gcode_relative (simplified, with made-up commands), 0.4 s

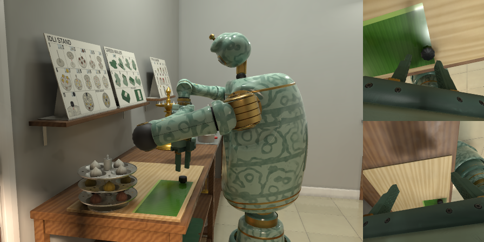R 384 -332 193, 0 17 -99, -100 -7 -1, 110. L 322 -29 82, 4 -1 -100, -45 -89 -1, 49. Base. Camera 74 1203 448, 20 -97 -14, -98 -20 1

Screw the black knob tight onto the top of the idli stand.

T2 G91 G1 X-4.6 Y-6.3 Z-12.6 A0.6 B1.5 C0.3 S48.7
